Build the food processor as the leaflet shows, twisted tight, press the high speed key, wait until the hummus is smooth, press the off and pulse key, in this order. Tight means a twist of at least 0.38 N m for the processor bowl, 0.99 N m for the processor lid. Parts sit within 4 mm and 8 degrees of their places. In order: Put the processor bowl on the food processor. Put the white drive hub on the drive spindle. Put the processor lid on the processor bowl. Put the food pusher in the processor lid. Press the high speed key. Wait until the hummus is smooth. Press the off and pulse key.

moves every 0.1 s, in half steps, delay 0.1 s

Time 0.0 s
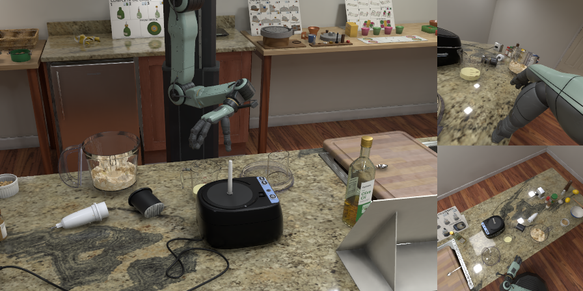C526 R497699659489591459414471458115t519487648i527625649m505626650r484626645e464679752

hold
R487492497500504503500t500503501i500496501m500496500r500496500
R465482492502510504500t500507501i500493501m500493500r500493500
R440470488502516507500t500510501i500490501m500490500r500490500
R422458488501520508500t500511500i500490500m500489500r500490500
R411452489502524510500t500511500i500490500m500489500r500489500
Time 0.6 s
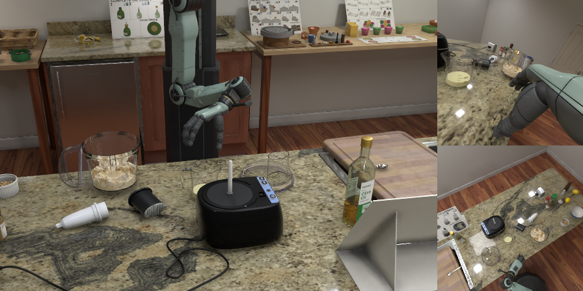C526 R487694657482591462412468465101t520496649i527616650m505617650r484617645e465679752

R408450489501526511500t500511500i500490500m500489500r500489500
R408448489501526511500t500511500i500490500m500489500r500489500
R408448489503526513500t500511500i500490500m500489500r500489500
R408448489503526513500t500511500i500490500m500489500r500489500
R408448492501528511500t500510500i500490500m500489500r500489500
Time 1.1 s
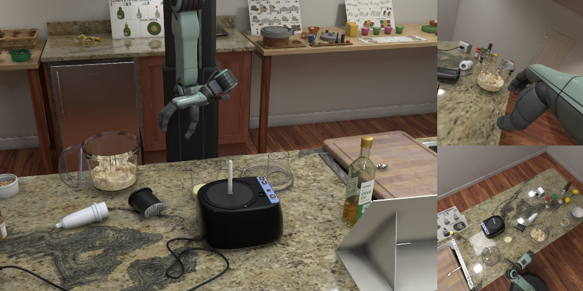C526 R461680655466589470409461485068t520513649i527600650m505600650r484600645e469680749

R408446492501528511500t500509500i500490500m500489500r500489500
R410446491502526510500t500509500i500494500m500495500r500495500
R410446491502526510500t500507500i500494500m500495500r500495500
R407446494503528513500t500503500i500495500m500496500r500496500
R407448494503526513500t500499500i500498500m500499500
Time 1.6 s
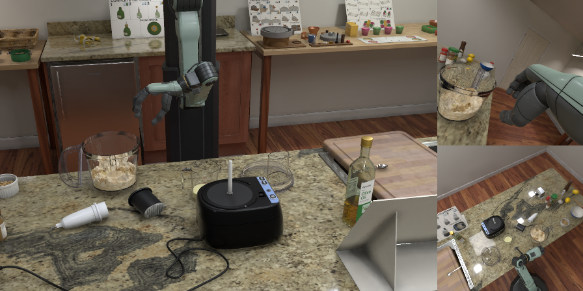C526 R435666653454587483411454507043t520526649i527587650m505588650r484588645e473679736

R407446494504526511500t500506499i500495499m500498500
R407446497504526511500t500501500i500499500
R407446497504526511500t500503499i500497499
R407444497504526511500t500499500i500501500
R409444495504524508500i500501500
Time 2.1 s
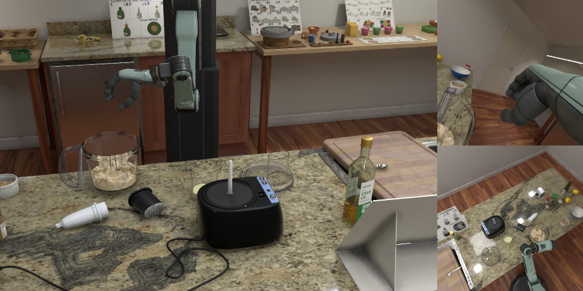C526 R409651653444583499420446526036t520528648i527583650m505585650r484585645e470676718

R407444494504524508500
R407444494505524509500
R409444495505524509500
R412446498505522507500
R426452499503518505500
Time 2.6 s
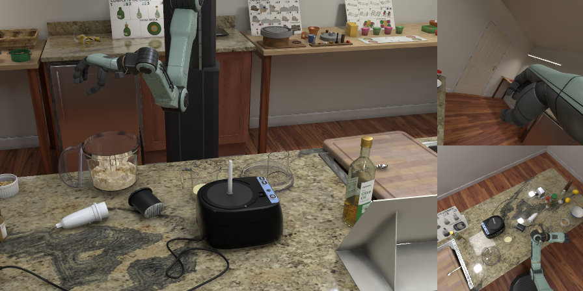C526 R384636653441579516431440540037t520528648i527584650m505585650r484585645e459667699

R446464500503514505500
R469478500
R489490501500502503500
hold
hold
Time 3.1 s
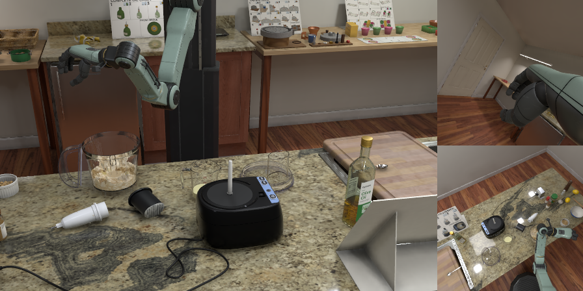C526 R373629654441577523436438545037t520528648i527584650m505585650r484585645e451661691

hold
B501500503
B503500512
B505500524
B508500535
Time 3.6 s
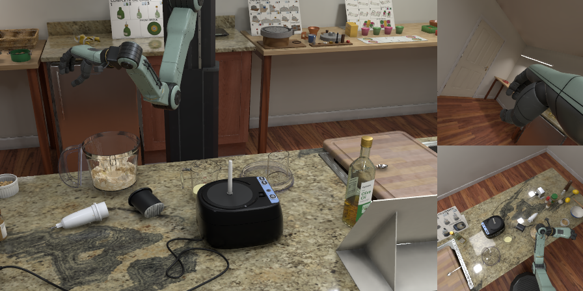C526 R376629651440577522435438544037t520528648i527584650m505585650r484585645e452661690

R505500497 B511500544
B513501551
B513501557
B514501560
B515501560
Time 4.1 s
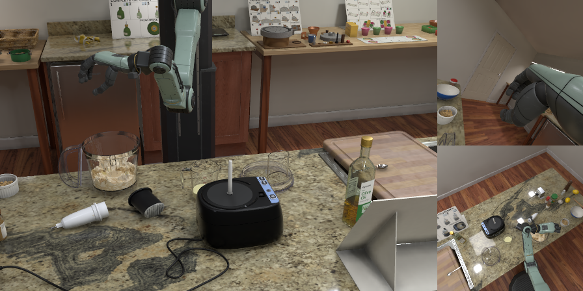C526 R400629628437577510428437531037t520528648i527584650m505585650r484585645e466661682

B515501559
R501500498 B513501555
B511501549
B510501541
B508500530
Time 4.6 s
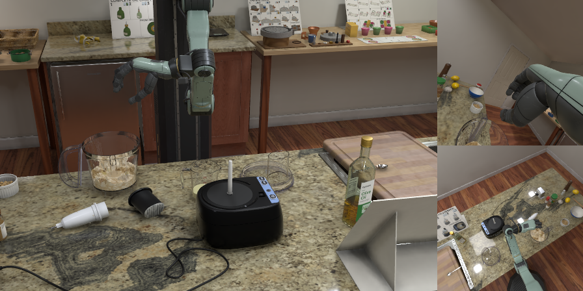C526 R432629609436577497424437515037t520528648i527584650m505585650r484585645e485661676

R496500502 B505500519
B502500509
hold
hold
hold
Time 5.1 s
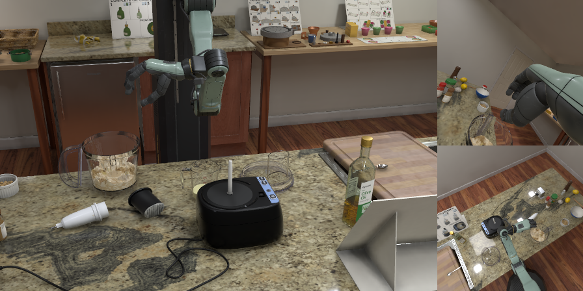C526 R439629606437577494423437511037t520528648i527584650m505585650r484585645e491661674

hold
hold
R500504500
R499514502e500514500
R500530500e501532498
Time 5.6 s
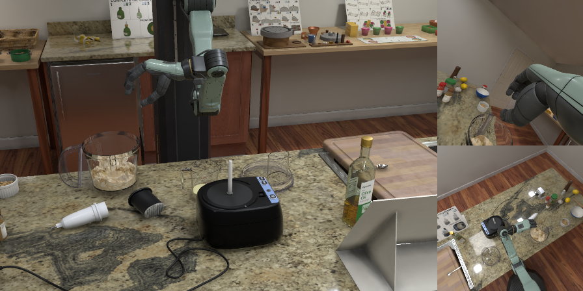C526 R439629606437577494423437511037t520528648i527584650m505585650r484585645e491661675

R500544500e500544500
R501552498e499546504
R500548500e499544504
R500544500e500542503
R500540500e500540500
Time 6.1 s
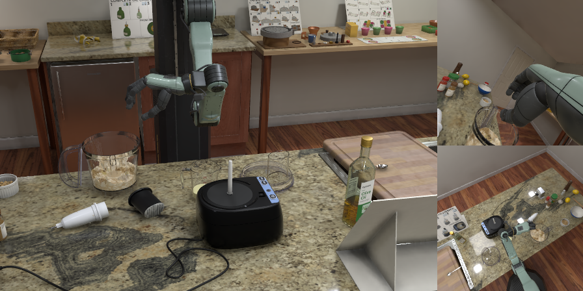C526 R439642606437577494423437511037t520528648i527584650m505585650r484585645e491672675

R500538500e500540500
R500530500e501536496
R500518500e501526493
hold
hold
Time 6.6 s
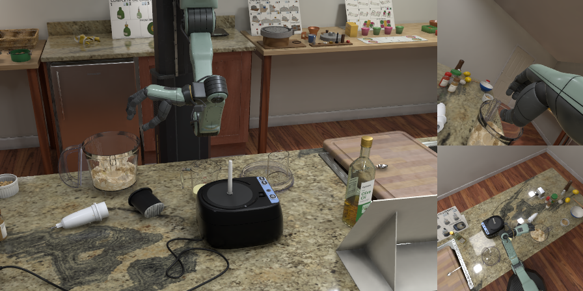C526 R439650606437577494423437511037t520528648i527584650m505585650r484585645e491682675

hold
hold
R500504503
R498516512504500501500
R495530522512500502500
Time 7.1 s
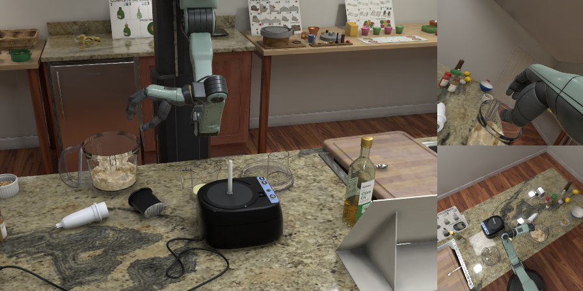C526 R439651606437577494423437511037t520528648i527584650m505585650r484585645e491682675

R493544531514500501500
R493552531514500501500
R494550521512500502500
R494538511
R497520503
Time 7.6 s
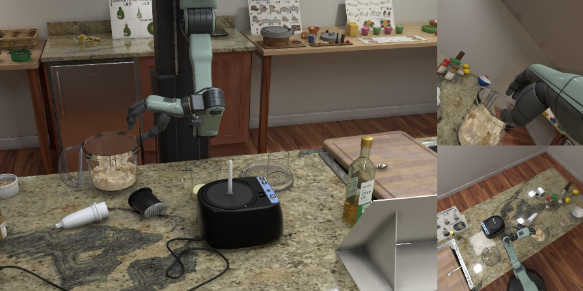C526 R437663613435576502424435504037t520528648i527584650m505585650r484585645e489688684

R500506500
hold
hold
R497522500
R494546501
R493560502
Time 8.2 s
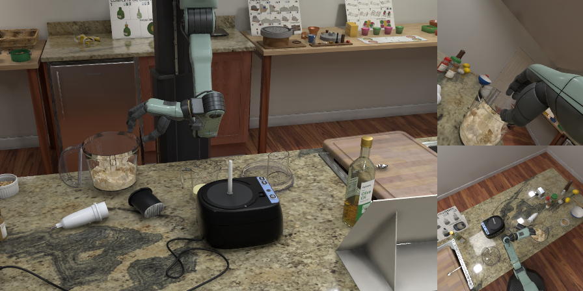C526 R437666613436576503424435504037t520528648i527584650m505585650r484585645e489689686

R493562502
R494556501
R496546499
R497538500
R497530500
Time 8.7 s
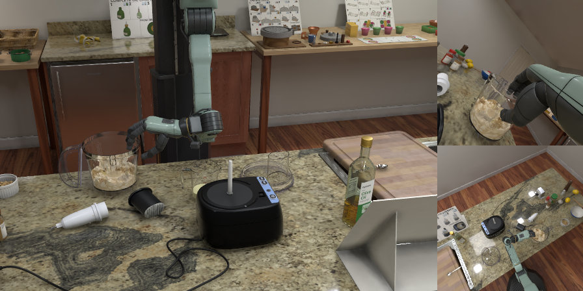C526 R435681614435576503424435504037t520528648i527584650m505585650r484585645e487693693

R497516500
hold
hold
hold
Rt500503500i500496500m500496500r500496500
Rt500504500i500495500m500495500r500495500
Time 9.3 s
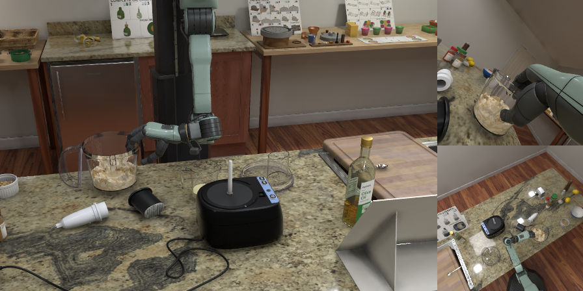C526 R434685614435576503424435504037t520528648i527584650m505585650r484585645e487693695

Ri500495500m500495500r500495500
Rt500503500i500495500m500495500r500495500
Rt500503500i500495500m500495500r500495500
Rt500503500i500495500m500495500r500495500
Rt500503500i500494500m500495500r500495500
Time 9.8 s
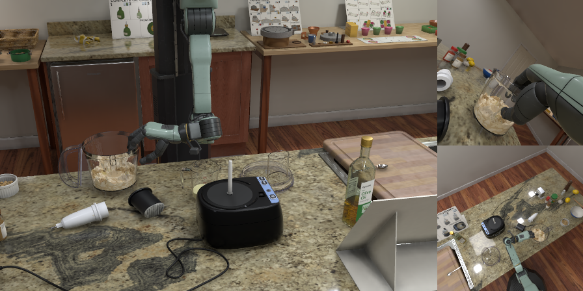C526 R434685614435576503424435504024t520533648i527576650m505576650r484577645e487693695

Rt500504500i500494500m500495500r500495500
Ri500499500m500495500r500495500
Rt500504500i500501499m500495500r500495500
R503502500t500504500m500495500r500495500
Rt499504500m500495500r500500499
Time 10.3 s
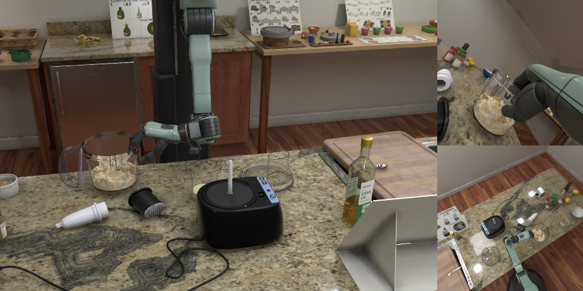C526 R434685614436577503424436504014t520538648i527573650m505569650r484571646e487693695

Rt499504500m500495500r500500499
Rt500504500i500501500m500495499
Rt500504500m500499499
Rt501500500m500499499
Rt501511497i500494499m500495498r500497499
Rt502521491i500488496m501491496r500496498
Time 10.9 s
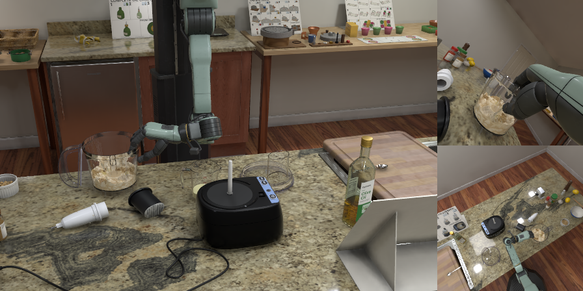C526 R434686614436576503424436503008t520543649i527575650m505565650r484572646e487693695

Rt503529487i499484494m501489494r501494498
Ri499488496
Rm500489495
hold
hold
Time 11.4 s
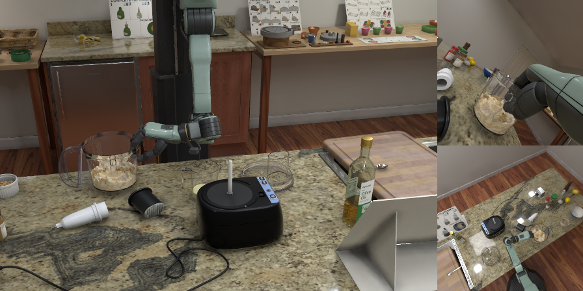C526 R434686614436577503423436503001t519546647i526569648m505564650r484571645e487693695

Rr500495498
hold
R502492504500498503500
R504478508500494503500
R503474515499486504500
R503482525499474504500
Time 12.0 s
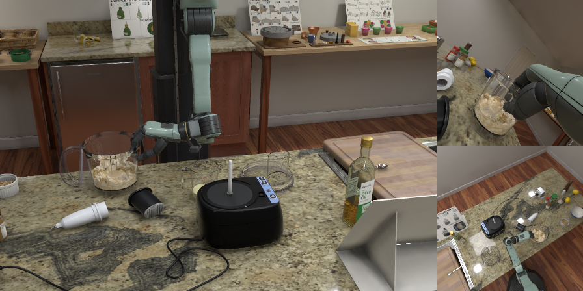C526 R434684614437578501422437501001t519545648i526568648m504562650r484569645e487694696

R500490531499468504500
R501490534499466507500
R498492534499464507500
R495494535499466507500t503529488i501492497
R495496532498470506500
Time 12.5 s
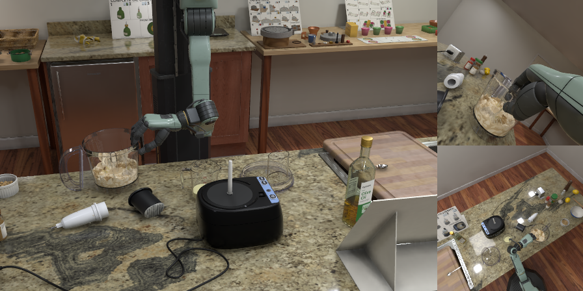C526 R435682621440578482425438478001t519545648i526568648m504562650r484568645e485699716

R495500525498476506500
R497508516498484506500
R499514507
R500512503498498506500
R500506500
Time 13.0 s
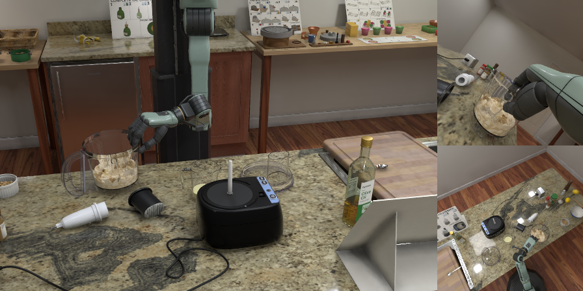C526 R434684626444578471431437465001t520545648i527568648m504562650r484569645e483701732

hold
hold
R499502502t502522492i500494498m501493496r500498499
Rt500507498i500498500m501498499r500499500
Rt500499500i500501500m500501500r500501500
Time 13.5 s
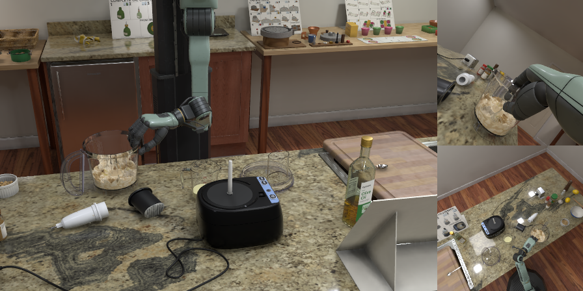C526 R434685626444577471431437464001t520545648i527568648m504562650r484568645e483701734

hold
Rr500501500
Rt500500499i500501500m500501500r500501500
Rt500498500i500503500m500503500r500504500
Rt499493500i500510501m500509500r500507500
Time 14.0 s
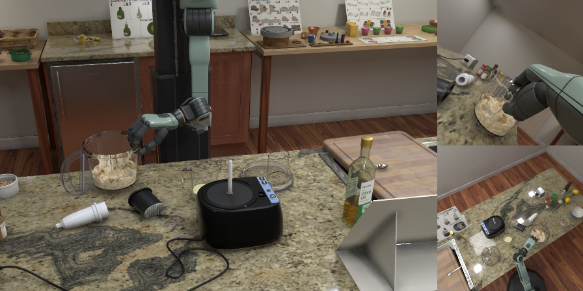C526 R434685626443577470432436465005t520543648i527570648m504564650r484570645e483701734

Rt499488500i500515501m500513499r500510500
Rt499488501i500512502m501513500
Rt500494501i500506501m501509500r500505501
Rt500499501i500501501
R500500497500502500500i500498500
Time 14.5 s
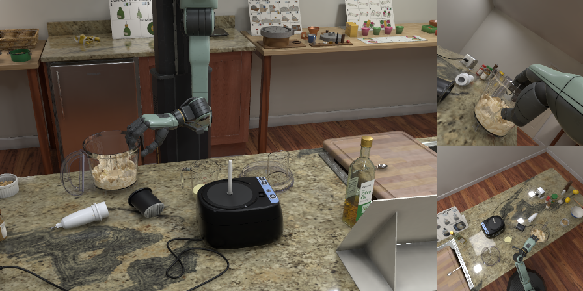C526 R433686626443576470432435465033t519530648i527585650m505579650r484581645e483701734

R502500494500510500500
R504500488500518500500i500497500
R508500481500526500500
R509498476501534498500i500497500
R508498471501536498500
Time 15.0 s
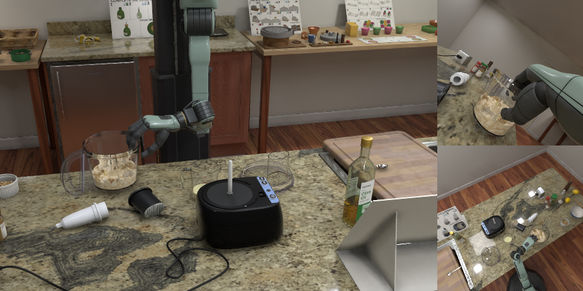C526 R434686624439576478428435474031t519531649i527582650m505581650r484582646e484700725

R504500467500538500500
R501500467500538500500
R499498466501536498500
R497498466501536498500
R494500469501534498500
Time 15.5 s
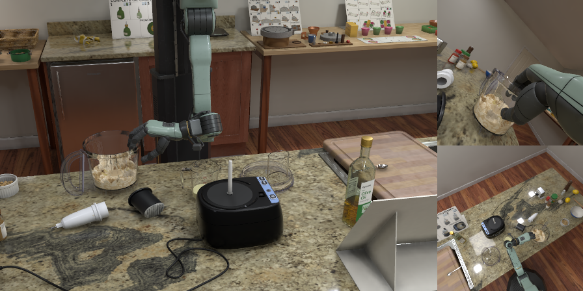C526 R435685616435576500424435501030t519531649i527580650m505581650r484582646e487695699

R493500477501526498500
R495498483500518500500
R498498493500510500500
hold
hold
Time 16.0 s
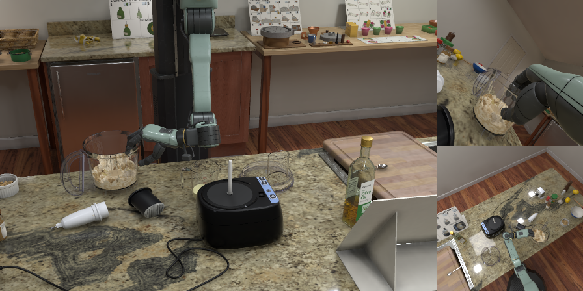C526 R434685611437576515426435518030t519531649i527580650m505581650r484582646e487688683

hold
Rt500502500i500499500m500499500r500498500
Rt500505500i500495500m500495500r500494500
Rt500505500
Rt500505500i500495500m500495500r500494500
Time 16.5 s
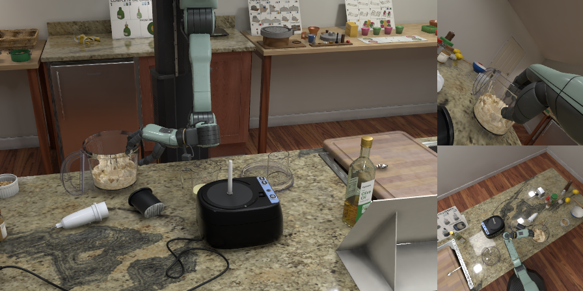C526 R434685611437576515426435518025t519534649i527578650m505578650r484578646e487688683

Rt500505500i500495500m500495500r500494500
Rt500505500i500495500m500495500r500494500
Rt500505500i500501500m500495500r500494500
Rt500505500i500501500m500495500r500500499
Rt500505500m500495500
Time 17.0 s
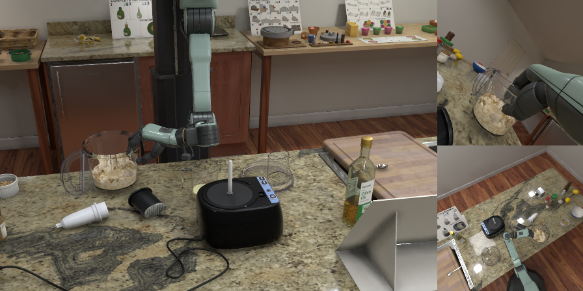C526 R433685611437577515426436518012t519541649i527574650m505570650r484571646e487688683

Rt500500499m500495500
Rt500499500m500495500
Rt500502499i500498499m500500499
Rt501514496i500492498m500497498r500498499
Rt503526491i499486495m500494496r500497499
Rt504532486i499483494m500491495r501496499
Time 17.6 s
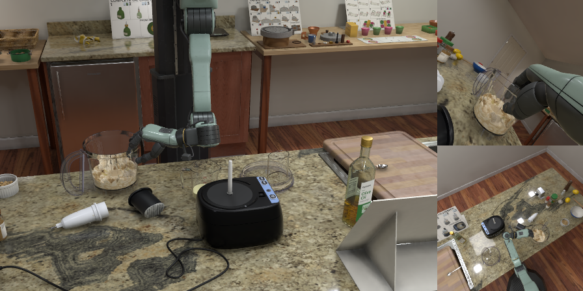C526 R434685611437577514425436517005t519545648i527572649m505566650r484573645e487688683

Rt504530487i499486495r501495498
Ri500488496
Rm501491496
hold
hold
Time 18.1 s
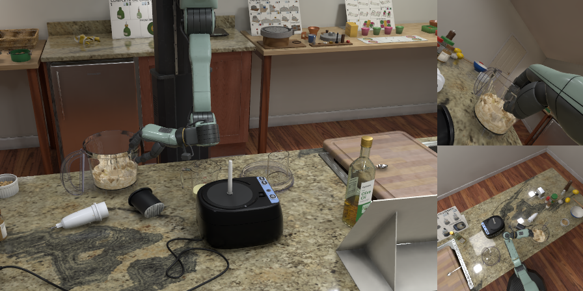C526 R434685611438577514425437518002t519546648i527569648m504565649r484572645e487688683

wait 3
R503498500
hold
hold
R502472501
R502446501
R503428497500496503500i500490497
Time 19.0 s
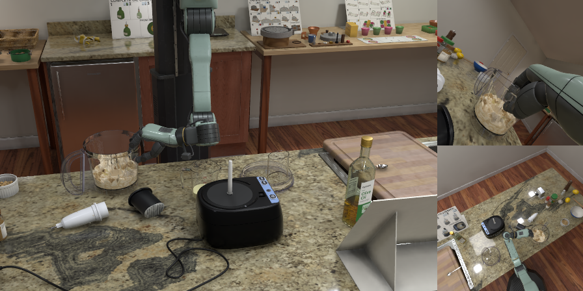C526 R434684611439578514424437517002t519546648i527569648m505565649r484571645e487688683

R509422492501490506500
R518432484501478506500
R526446475501468506500
R528456472499464507500
R528460472499464507500
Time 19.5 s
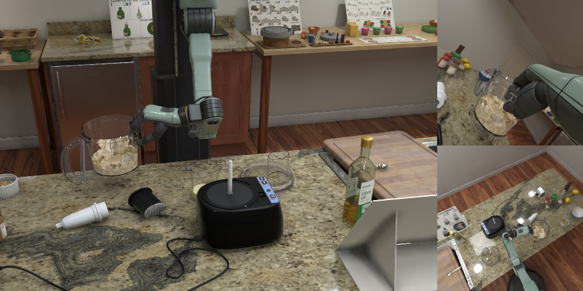C526 R437667607438579505422438506002t519546648i528570648m505564649r484571644e489686680

R527462473499464507500
R527462473498462506500
R527462473498462506500
R527462473498464506500
R526462472498464506500
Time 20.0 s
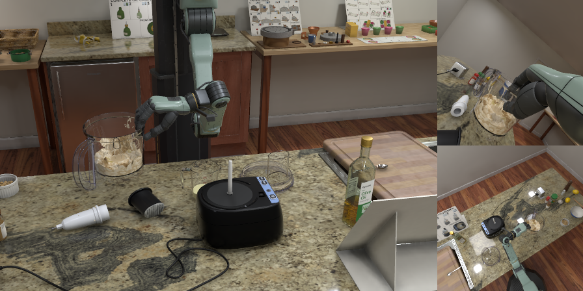C526 R444657598440578483425438478002t519546648i528570648m505564649r484571645e491687683

R526464472496462505500
R524464473496462505500
R523462475496464505500
R525462476496464505500
R525464476495462503500
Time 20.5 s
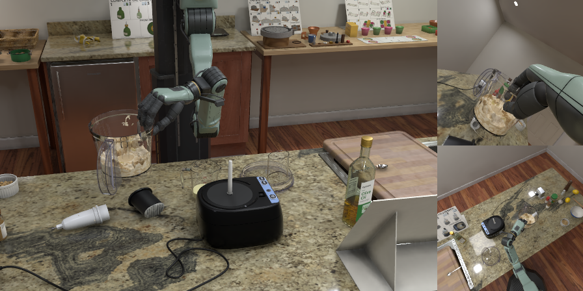C526 R452649589450578464437438454002t519546648i528570648m505564649r484571645e490688683

R522464476495462503500
R522462476495462503500
R521464478495464503500
R521464478493464502500
R521464478493462502500
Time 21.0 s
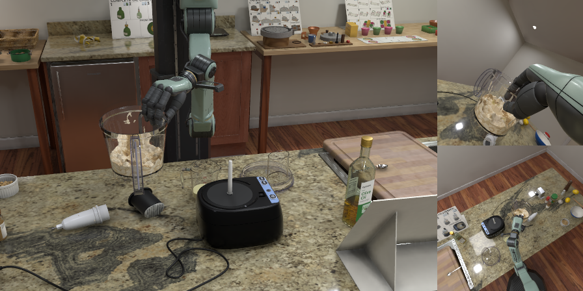C526 R459640581465578448457438435002t519546648i528570648m505564649r484571644e486686680

R519464480493462502500
R521466481494462501500
R521466481494462501500
R518468481494462501500t504531486i499490497r500497499
R517468483494462501500
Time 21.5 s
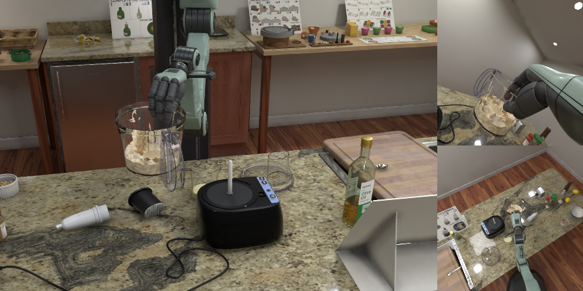C526 R465632574485578439482438424002t519546648i528570648m505564649r484571644e478682674

R517468483494462498500
R517470483494462498500
R515472484494462498500
R517472485494462498500
R516472487494464498500
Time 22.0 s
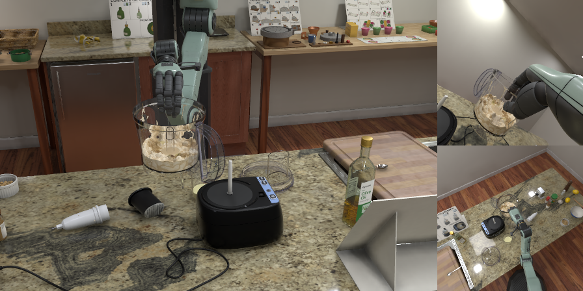C526 R471626568507578438510438422002t519546648i527570649m505564649r484571645e468675667

R516474487494464498500
R516476487494462498500
R514476489495462496500
R513478490495462496500
R513480490494462495500
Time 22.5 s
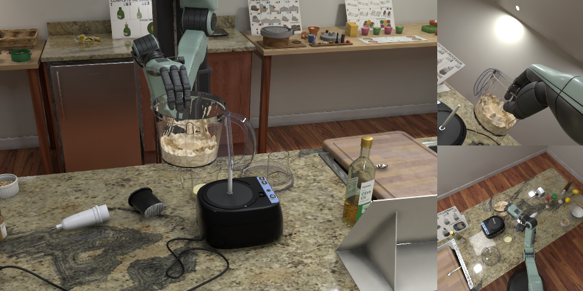C526 R476621564528578445536438430002t519546648i527570649m505564649r484571645e459666660

R513482490494462495500
R513484490497462495500
R513486493497464495500
R512488494495464496500
R512490494495464496500
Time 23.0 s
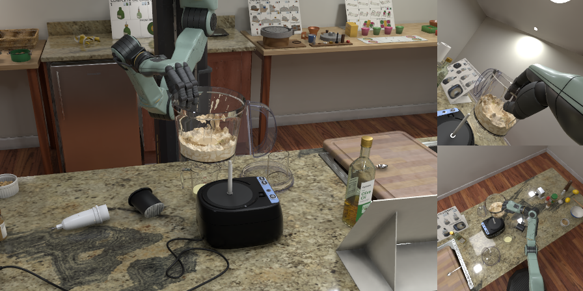C526 R481617561546578458557438447002t519546648i527570649m505564649r484571645e454655652

R511490496497464495500
R511494496497464495500
R513500497498464496500
R511506499498464496500
R510510500498466496500
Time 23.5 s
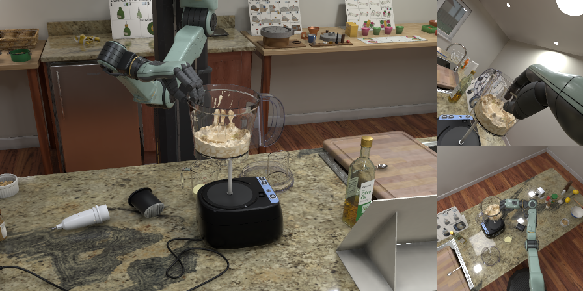C526 R485617560558578477572437470002t519546648i527570649m505564649r484571645e452640645

R507514501498474496500
R504516501498484496500
R500508503
R499498504499498494500
hold
